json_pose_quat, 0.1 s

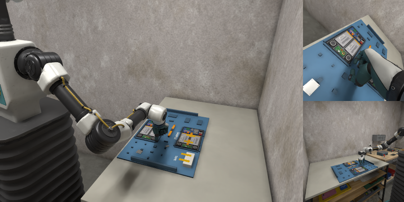R 401 -439 35, -6 -2 -100, 93 35 -7, 8, tips 17 31 106, 18 64 108, 6 44 74, -10 40 66, -21 39 59. Base. Camera -434 -900 682, 79 47 -40, 51 -86 0
{"arm": {"position": [0.401, -0.439, 0.035], "rotation": [0.019, -0.570, -0.821, 0.029], "gripper": 0.008, "thumb": [0.017, 0.031, 0.106], "index": [0.018, 0.064, 0.108], "middle": [0.006, 0.044, 0.074], "ring": [-0.010, 0.040, 0.066], "little": [-0.021, 0.039, 0.059]}, "base": [0.000, 0.000, 0.000]}

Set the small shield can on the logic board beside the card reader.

{"arm": {"position": [0.403, -0.475, 0.034], "rotation": [0.006, -0.469, -0.883, 0.015], "index": [0.017, 0.063, 0.108], "middle": [0.006, 0.044, 0.075]}}
